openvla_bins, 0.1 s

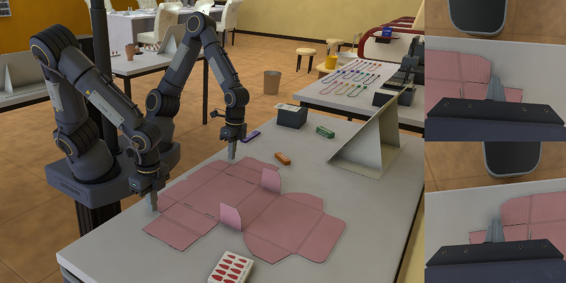R -171 186 1017, 0 89 46, 59 -38 72, 0. L 72 53 1320, -6 92 38, 59 -27 76, 0. Base. Camera 1409, 3 -91 -42

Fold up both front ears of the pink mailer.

128 129 129 128 128 128 1 128 129 129 128 128 128 0 128 128 128
